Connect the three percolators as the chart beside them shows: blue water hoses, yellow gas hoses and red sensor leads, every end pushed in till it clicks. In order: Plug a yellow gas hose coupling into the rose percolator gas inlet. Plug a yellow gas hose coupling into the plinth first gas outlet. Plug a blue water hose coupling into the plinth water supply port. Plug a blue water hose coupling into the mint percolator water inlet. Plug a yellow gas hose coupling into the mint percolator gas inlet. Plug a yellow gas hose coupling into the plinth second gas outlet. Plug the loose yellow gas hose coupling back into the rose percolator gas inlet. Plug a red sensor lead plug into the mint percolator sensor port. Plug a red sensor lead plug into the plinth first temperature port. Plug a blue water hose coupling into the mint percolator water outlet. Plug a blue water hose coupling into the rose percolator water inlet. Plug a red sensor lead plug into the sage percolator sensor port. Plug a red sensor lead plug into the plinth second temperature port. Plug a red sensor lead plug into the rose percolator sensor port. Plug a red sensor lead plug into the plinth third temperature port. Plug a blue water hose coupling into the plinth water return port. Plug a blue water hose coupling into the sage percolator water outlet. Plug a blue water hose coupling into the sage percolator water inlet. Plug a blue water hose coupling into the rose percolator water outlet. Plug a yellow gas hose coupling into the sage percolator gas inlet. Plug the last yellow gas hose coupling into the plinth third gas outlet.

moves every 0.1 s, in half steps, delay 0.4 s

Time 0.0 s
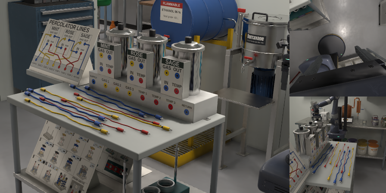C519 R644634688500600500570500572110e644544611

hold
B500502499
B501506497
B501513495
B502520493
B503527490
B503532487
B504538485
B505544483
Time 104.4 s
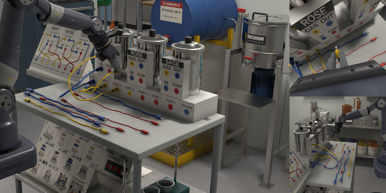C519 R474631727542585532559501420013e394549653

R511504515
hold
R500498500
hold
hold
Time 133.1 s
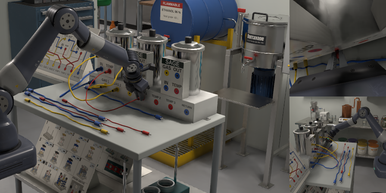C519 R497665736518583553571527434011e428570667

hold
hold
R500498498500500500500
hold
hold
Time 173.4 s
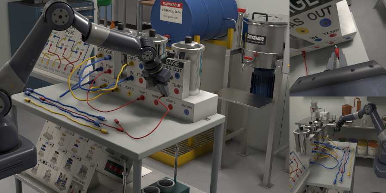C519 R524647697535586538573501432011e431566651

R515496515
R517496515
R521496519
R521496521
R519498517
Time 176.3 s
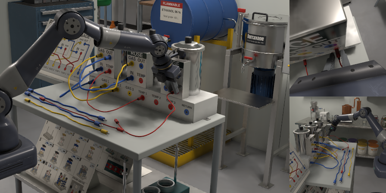C519 R531646704532588536573501432021e436572655

R453482477500482498500
R443496479500474500500
R439510484502468500500
R439520486502466500500
R439524486500464500500
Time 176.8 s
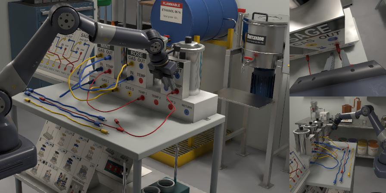C519 R525641700531586539578500438021e430566651

R437528486500464500500
R437528486502464500500
R439528486502464500500
R439528486500464500500
R437530486500464500500
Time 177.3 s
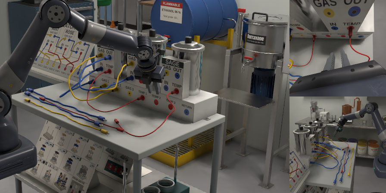C519 R510646696519586547593500462021e425561648

R437528486502464502500
R439528486502464502500
R439528486500464500500
R441528488500466500500
R447532487502468500500
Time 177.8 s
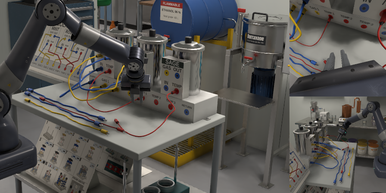C519 R492655692501585553600500499021e423559644

R459532490502474502500
R474528494500484502500
R484522497498492500500
hold
R498502498
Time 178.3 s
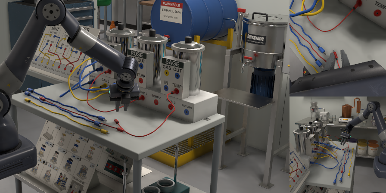C519 R477663689485584552596500529021e424559644

hold
hold
R498506500
R498514500
R496522500
R496528500500502500500
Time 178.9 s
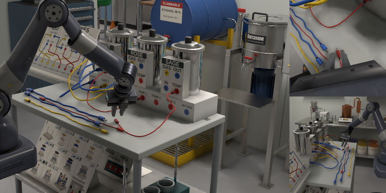C519 R475666688483585550595500532021e425560644

R498524500
R498514498
R498510498
R500506498
R500502500
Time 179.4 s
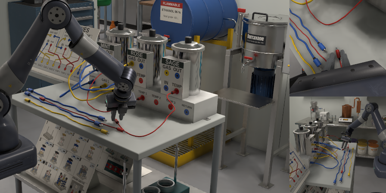C519 R475672689483585550595500531021e428562645

hold
R498500500500500500479
hold
hold
hold
R500498498
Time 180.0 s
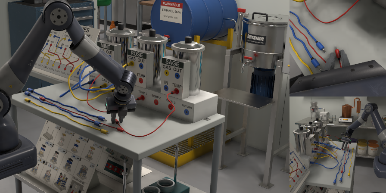C519 R475674688483585550595500531021e429563645

R500490498
R502482496
R504474498502506500500
R508468502502512500500
R512468507500520500500
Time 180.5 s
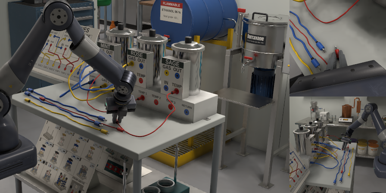C519 R475674688483585550595500531011e429563645

R519472513500528500500
R521476519500534500500
R521478521500536500500
R523480521500536500500
R525484523500536500500
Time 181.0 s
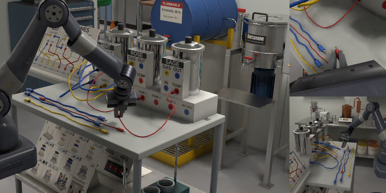C519 R477667689489584552598500520011e423559644

R528488524500536500500
R528488524500536498500
R527490522500536498500
R527494522500536500500
R528500524502536500500
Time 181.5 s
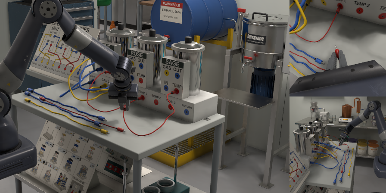C519 R484662695507585553599501486011e419557646

R526504525502536498500
R526508525500534500500
R528512524500532500500
R530516526500528500500
R530516530500520500500
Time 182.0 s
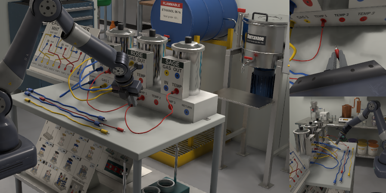C519 R492661702524584548588501453011e418557651

R526512527500512500500
R517506517
R508502508
R502500502
hold
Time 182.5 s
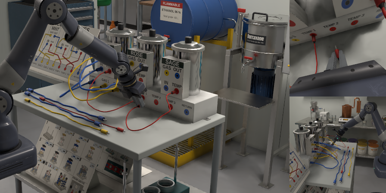C519 R500665710535585540574501433011e422562657

hold
R506498508
R517498519
R526500527
R532498532
R528500526
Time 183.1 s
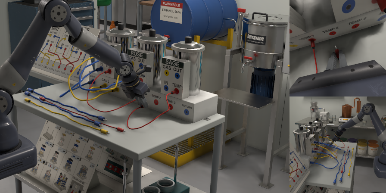C519 R502665712536585539573501432011e424563659

R521498521
R515498517
R513498515
R515496517
R517496517
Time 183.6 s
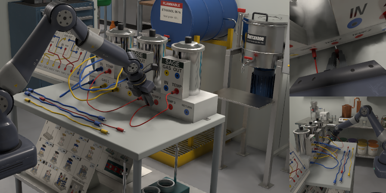C519 R509666719535585539573501432011e428568663

R517496517
R513496513502502496500
R511496509
R508496508
R504496504
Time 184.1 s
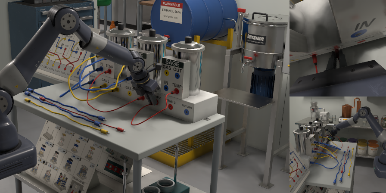C519 R512666722534586538574501432011e430571665

R502496500
hold
hold
R500498498500500500500
hold
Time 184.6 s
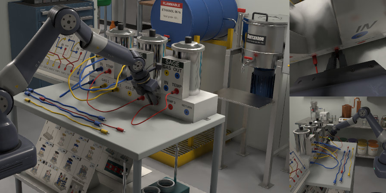C519 R512666722535586538573500432011e430570665

hold
hold
R500498498500500500511
hold
hold
hold
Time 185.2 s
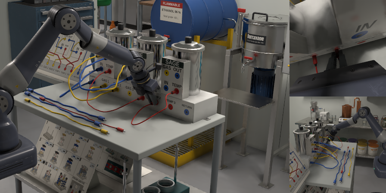C519 R512666722535586538573501432011e430570665

hold
R494492496502500498500
R489480491
R481462479502500498500
R472448470
R456440467500494500500
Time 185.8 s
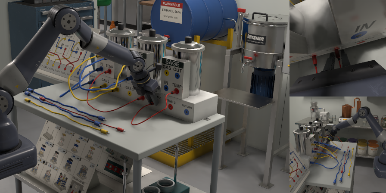C519 R512665722535585538573500432022e429570664

R442438465500486500500
R424442468500476502500
R412452473500470502500
R402458478500464500500
R399466484500464500500
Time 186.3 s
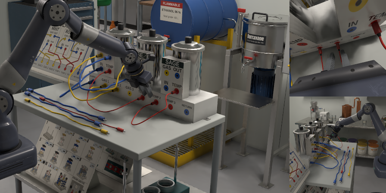C519 R502652715534585541576500435022e418559656

R397476490500464502500
R391486494500462502500
R394500500500462500500
R394512506500462500500
R393516514498462502500
